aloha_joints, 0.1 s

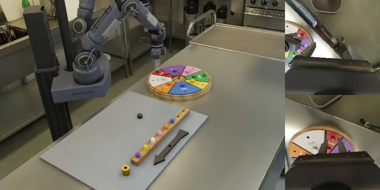R joints -4 40 17 105 -41 50 70, 442 -98 912, 0 0 -100, 37 93 0, 32. L joints -28 19 -5 100 -18 70 30, 413 114 1078, 0 0 -100, 0 100 0, 110. Torso joints 538. Base. Camera 147 -1597 1666, 11 85 -52, 98 -17 -6
[-0.492, 0.333, -0.094, 1.738, -0.310, 1.229, 0.529, 1.00, -0.067, 0.706, 0.294, 1.834, -0.715, 0.873, 1.215, 0.29, 0.538, 0.000, 0.000, 0.000]

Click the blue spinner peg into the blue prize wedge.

[-0.493, 0.332, -0.093, 1.737, -0.310, 1.231, 0.529, 1.00, -0.001, 0.609, 0.326, 1.850, -0.671, 0.932, 1.124, 0.32, 0.537, 0.000, 0.000, 0.001]
